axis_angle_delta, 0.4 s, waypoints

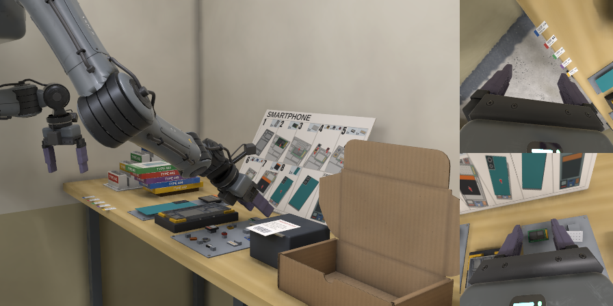R 582 -237 866, 74 -2 -67, -3 -100 0, 59. L 273 244 928, 12 3 -99, 59 -81 5, 94. Base. Camera -178 -1126 1180, 60 79 -15, 80 -60 0

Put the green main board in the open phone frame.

right position: 0.0 0.0 -1.5
left position: 0.0 0.0 0.0
base: 0.0 0.0 0.0
